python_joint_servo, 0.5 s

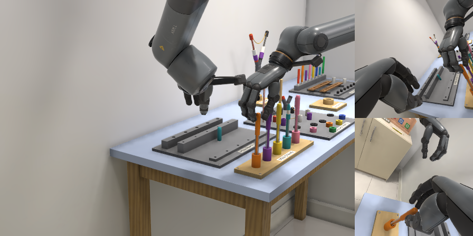R joints 3 47 -50 114 34 -36 -6, 414 -90 145, 7 6 -100, 53 84 9, 24, tips 17 29 123, 26 70 124, 6 69 124, -13 41 61. L joints 49 63 -85 93 -160 -19 -129, 487 87 207, 17 -48 -86, -50 71 -50, 14, tips 17 -32 124, 25 -62 124, 6 -62 125, -14 -63 121. Torso joints 889. Camera -12 1062 491, 48 -83 -28, -87 -50 -1
right.servo_j([0.049, 0.812, -0.880, 1.984, 0.588, -0.624, -0.113])
right.gripper.move(0.024)
right.move_thumb(0.017, 0.029, 0.123)
right.move_index(0.026, 0.070, 0.124)
right.move_middle(0.006, 0.069, 0.124)
right.move_ring(-0.013, 0.041, 0.061)
left.servo_j([0.849, 1.103, -1.488, 1.618, -2.786, -0.336, -2.251])
left.gripper.move(0.014)
left.move_thumb(0.017, -0.032, 0.124)
left.move_index(0.025, -0.062, 0.124)
left.move_middle(0.006, -0.062, 0.125)
left.move_ring(-0.014, -0.063, 0.121)
torso.move(0.889)

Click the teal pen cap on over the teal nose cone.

right.servo_j([0.049, 0.827, -0.869, 2.018, 0.590, -0.646, -0.099])
right.gripper.move(0.023)
right.move_thumb(0.017, 0.027, 0.124)
right.move_index(0.025, 0.067, 0.125)
right.move_middle(0.006, 0.067, 0.124)
right.move_ring(-0.013, 0.040, 0.067)
left.move_thumb(0.017, -0.031, 0.123)
left.move_index(0.025, -0.062, 0.125)
left.move_middle(0.006, -0.063, 0.125)
left.move_ring(-0.014, -0.062, 0.121)
